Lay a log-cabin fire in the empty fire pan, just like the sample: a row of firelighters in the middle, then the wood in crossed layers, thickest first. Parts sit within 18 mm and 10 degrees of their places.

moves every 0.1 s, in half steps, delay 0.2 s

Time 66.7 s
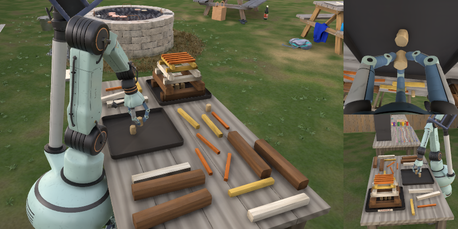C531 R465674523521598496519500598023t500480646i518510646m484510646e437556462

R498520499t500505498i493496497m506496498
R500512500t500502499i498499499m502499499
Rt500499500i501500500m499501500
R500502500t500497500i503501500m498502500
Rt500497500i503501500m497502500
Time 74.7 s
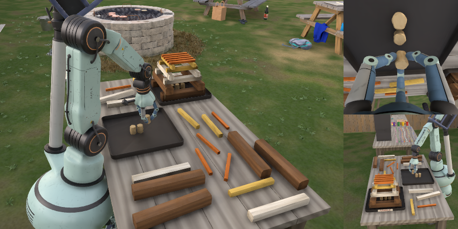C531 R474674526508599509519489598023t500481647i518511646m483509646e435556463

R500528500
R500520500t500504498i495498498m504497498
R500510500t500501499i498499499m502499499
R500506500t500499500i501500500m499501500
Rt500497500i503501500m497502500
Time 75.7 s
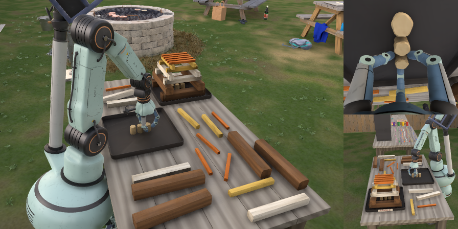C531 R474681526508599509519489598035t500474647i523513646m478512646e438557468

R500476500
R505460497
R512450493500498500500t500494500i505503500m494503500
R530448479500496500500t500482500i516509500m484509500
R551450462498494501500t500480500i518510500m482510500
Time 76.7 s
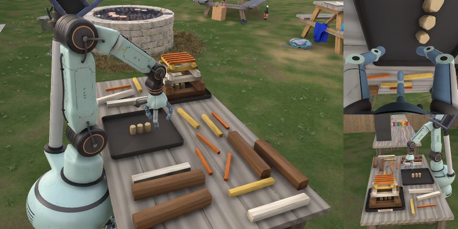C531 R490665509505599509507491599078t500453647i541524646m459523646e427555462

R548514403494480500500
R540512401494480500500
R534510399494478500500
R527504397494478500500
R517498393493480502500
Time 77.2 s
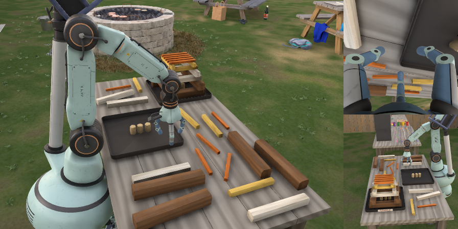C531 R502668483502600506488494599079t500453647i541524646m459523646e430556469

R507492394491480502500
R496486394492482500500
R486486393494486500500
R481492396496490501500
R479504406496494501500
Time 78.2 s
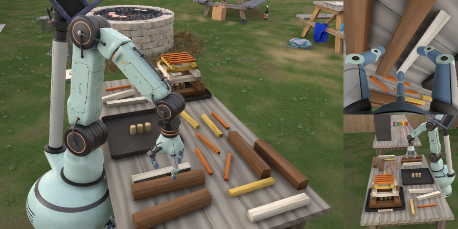C531 R499667437500600501469499595079t500453647i541524646m459523646e436557472

R500502500
hold
R500504500
R499526502
R497550505t500506500i495497500m505497500
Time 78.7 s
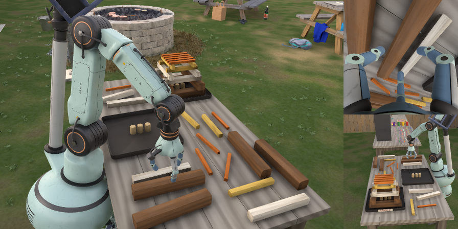C531 R499668436500600500469500595079t500453647i541524646m459523646e437557472

R499558504t500512500i490494500m511494500
R498554501t500512500i490494500
R500540500t500512500i490494500m510494500
R499526502t500505499i496497499m504497499
R500514500t500507497i495495498m505494498
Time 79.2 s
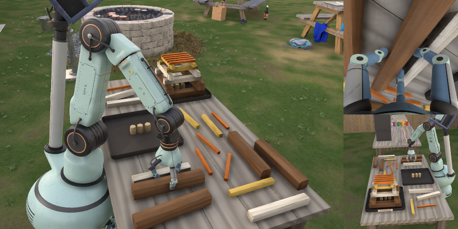C531 R499680436500600500469500595060t500461647i532519646m468520646e444558469

Rt500508497i496494498m504493498
Rt500513497i493491498m508491498
R500500500t500514497i493491497m508490497
R500498500t500515497i492490497m508489497
R500490500t500516497i492489497m508488497
R500478500t500517496i491488497m509488496
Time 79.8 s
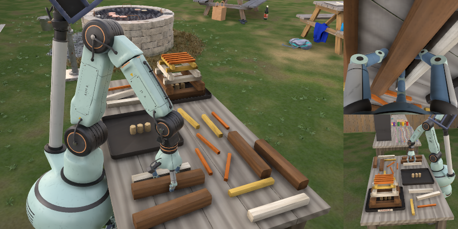C531 R499683437500600500469500595054t500462647i527519645m473519646e446559468

R502458507t500519495m508487496
R506442518t500521494i493488496m508486495
R512440542t500522493i492486495m508485495
R516444566t500523493m509485495
R518460589t500524492i491485494m509484494
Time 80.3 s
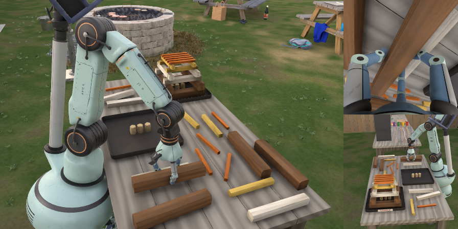C531 R499673439500600500469500595051t500461647i525517646m475517645e440558471

R517478602t500525492i490484494m510483494
R513490609t500527491m511482493
R506496611t500524492i483487491m518487491
R496498611t500525492i482487491m519487491
R488500611t500527491i484485491m516486491
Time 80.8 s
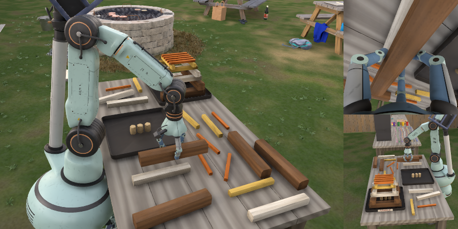C531 R503666468500600499469501595047t500461647i522517645m478517645e431556470

R476498607t500528490i491485494m509484494
R465496604502498501500i493484494m507483494
R453492603i492482494m507482494
R444490597t500529489i492482493m507481493
R439490594i493482494m506481494
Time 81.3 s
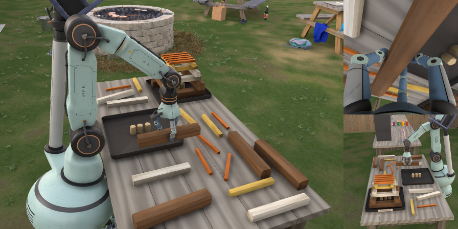C531 R497666494500600499468501595040t500461647i515517642m485517643e430556467

R435490591t500528490i495482494m505481494
R432492588i496482494m504481494
R430494587t500527491i490486493m511486493
R430498587
R430502587
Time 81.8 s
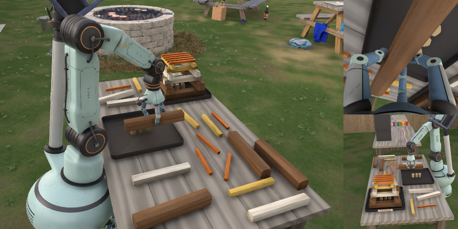C531 R478664520501600499468501595040t500461647i515516642m485516643e433556462

R432512588
R434520586501498502500i492486494m507486494
R443530578t500526491m506486494
R450538564i493487495
R466534545t500525492m505486495
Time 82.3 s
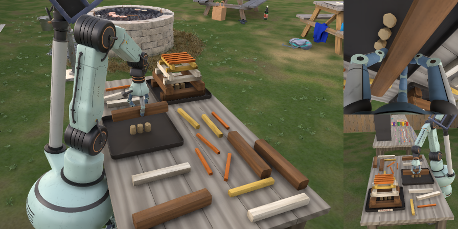C531 R461668543500600499467501595039t500461647i514517642m487517642e441558473

R479524526
R491512510
hold
hold
hold
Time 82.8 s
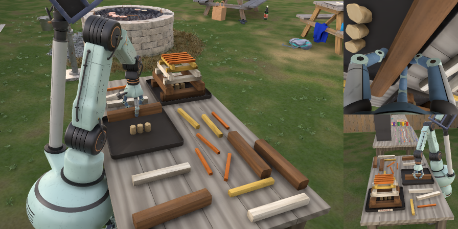C531 R456674549500600500467500594039t500461647i514517642m487517642e442560481

R501512498i494486495
R501528498
R502532499
R501526498t500519494i495489496m506493496
R500518500t500507499i498496499m501496499
R500510500t500499500i501500500m499500500
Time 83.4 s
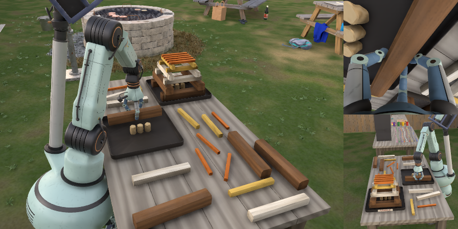C531 R456679549500600500467500594039t500461647i514517642m487517642e444561484

R500504500t500497500i503501500m497501500
R500502500t500496499i505502500m495502500
Rt500488499i522508503m478509503
R501502498t500490499i525507503m476506503
Rt500498500i518504503m482503503
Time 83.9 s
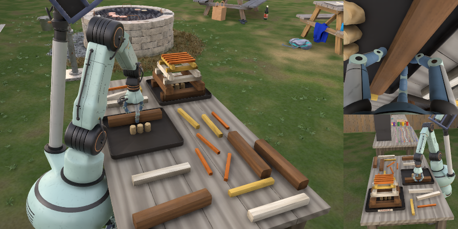C531 R456682549500600500467500594048t500456647i518519643m483519642e444562485

R500500500t500505500i508500501
R500498500m497499501
R500488500
R500474500m499500500
R503456497m499500500
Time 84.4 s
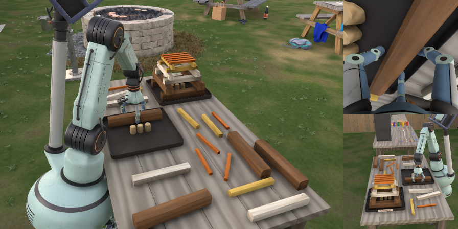C531 R456682549500600500467500594076t500453647i539524646m462524646e444562485

R509446490t500499500i502500500m498501500
R525444469
R541448445
R554462425t500499500m499500500
R561476417
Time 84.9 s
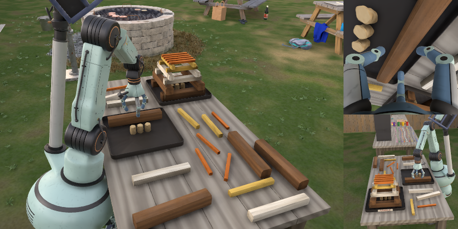C531 R460669544500600500467500594078t500453647i541523646m460524646e440558472

R564492411498498499500
R565502409
R563512409499498498500
R561516406499496498500
R560518404
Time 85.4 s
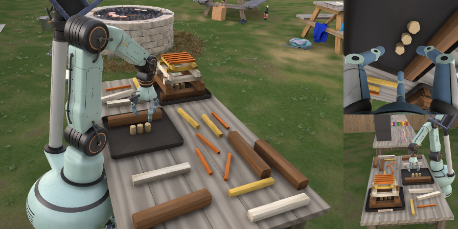C531 R475665524499600501466499594079t500452647i541523646m459524646e434556463

R558518403498498499500
R554518402498498499500
R553516400499498498500
R547514397499496498500
R544512394
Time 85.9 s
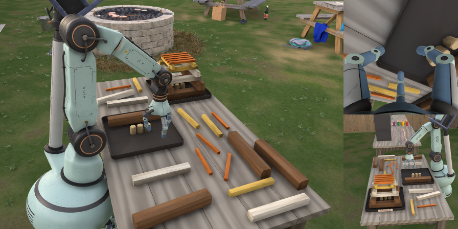C531 R490669498499600501464499593079t500452647i541523646m459524646e429556464

R538506394496498499500
R534500391496498499500
R526494391498498499500
R518488389498498499500
R512484389498496499500
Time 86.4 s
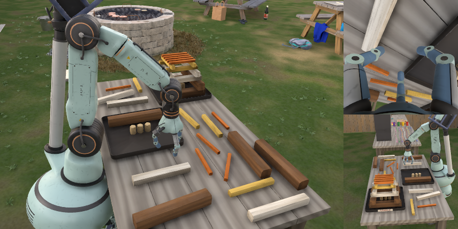C531 R502670467500600501461499592079t500452647i541523646m459524646e433557471

R506482388
R502480389496498499500
R498482388496498499500
R494486387
R494494387
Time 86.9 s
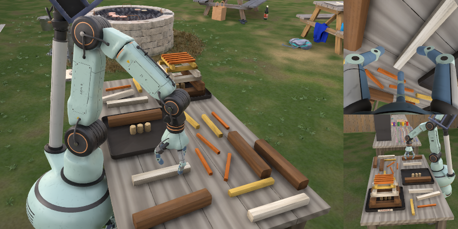C531 R504665438500600501459499591079t500452647i541523646m459524646e439557471

R494508395
R495520408
R497522433
R498518460
R500510484
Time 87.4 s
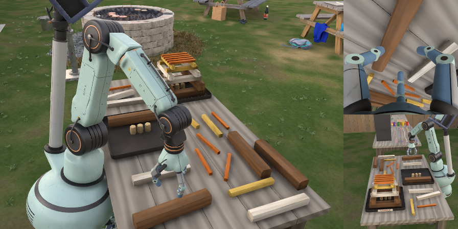C531 R502666411500600501459499591079t500452647i541523646m459524646e450559463

hold
hold
hold
R500526500
R498552501t500506500i495497500m505497500
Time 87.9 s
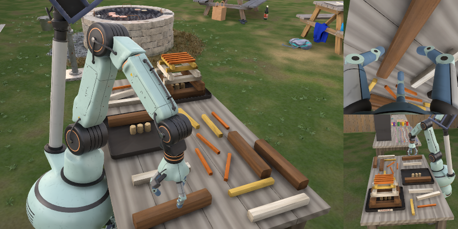C531 R502668408500600500459500591079t500452647i541523646m459524646e451560461

R498560501t500512500i489494500m510494500
R499554502t500512500m510494500
R499540502t500512500i490494500m510494500
R499526502t500505499i496497499m504497499
R498512499t500515495i485490494m514489494
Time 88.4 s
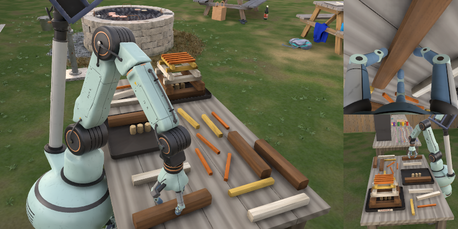C531 R502680408500600500459500591060t500461647i532519646m468519647e458562457

Rt500525491i476482488m524482488
Rt500528489i475481486m525481486
Rt500532488i481479489m520479489
Rt500530489i489479492m511479493
Ri492478493m507479494
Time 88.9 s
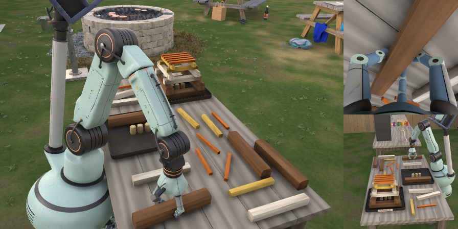C531 R502683408500600500459500591041t500462647i515518642m485518642e458562456

R502496501i493477492m506478493
R502486501i495477493m504478494
R501478513t500530489i497478494m502479494
R501472537t500530489i498478494m501479495
R504468565t500530489i500478495m500479495
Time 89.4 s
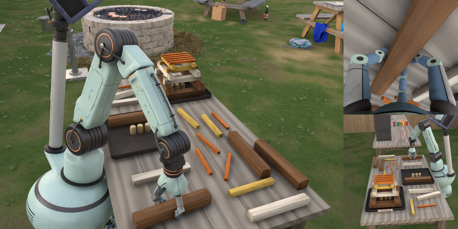C531 R502681409500600500459500591040t500461647i515516643m485516643e457562458

R505464586i501478495m499479496
R504460596m498479496
R505462600502502501500t500532488i501478494m498478495
R506466605502504501500
R507472607502504501500
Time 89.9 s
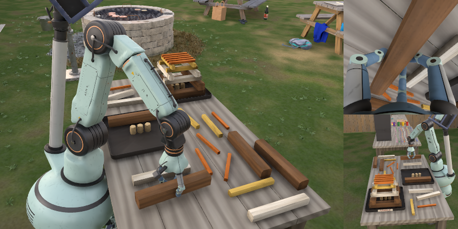C531 R503673426500600500459501591040t500460647i516515643m484515643e446559467

R507480609502504501500t500533487i500477494m499478494
R507488609t500534487m499477494
R503496608502504501500
R497502607
R485506608502504501500m499478495
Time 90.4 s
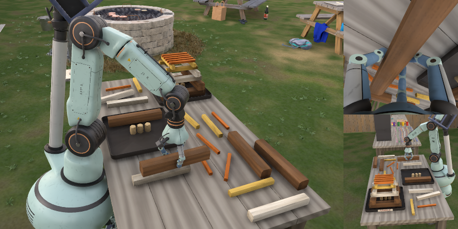C531 R505667458500600500462500592040t500459647i516514643m484514643e433557471

R469506604t500534488i484485488m516485488
R453502595502504499500
R434494586
R421492575502504501500t500531488i489483491m510483491
R415496567t500530489i491484493m508484493
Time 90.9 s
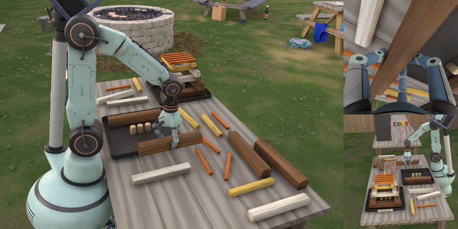C531 R497669485500600500465501594037t500461647i511517641m489516641e426556466

R416504561501502502500t500529490i492485494m508485494
R424516553i493485494m507485494
R442524539t500528491
R464524526t500527491i494486494m506486494
R482516514t500526491i495486495m505486495
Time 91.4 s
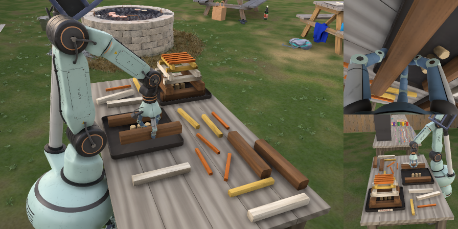C531 R476671501500600500467500594036t500461647i510517641m490517641e423555456

Rt500526492m504487496
R498500501500500500500i496487496
Rt500525492
R500498500
R501506498
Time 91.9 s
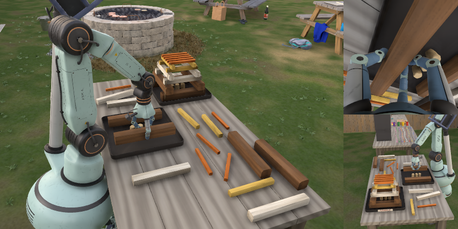C531 R472674503500600500467500594037t500461647i510517641m489517641e425555456

R501520498
R501528498
R501526498
R500522500t500513497i497495498m502495498
R500514500t500499500i499500500m501500500
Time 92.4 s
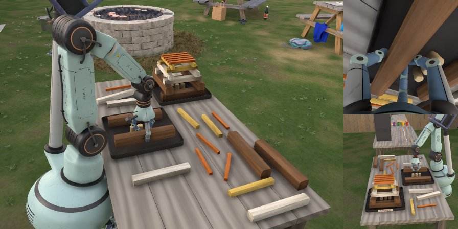C531 R472678503500600500467500594037t500461647i511517641m489517641e428555460

R500508500t500498500i502501500m498501500
R500504500t500496500i504501500m496501500
Rt500491500i518507503m482507503
Rt500488500i528508504m474510504
Rt500495500i523504504m477505504
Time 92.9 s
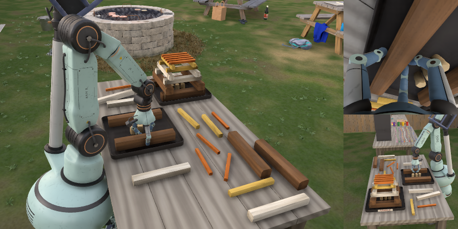C531 R472682503500600500467500594042t500458647i512519641m488519641e430555461

Rt500503500m487500502
Ri505499501
R500494500m498498500
R500482500i501499500m499499500
R502466499
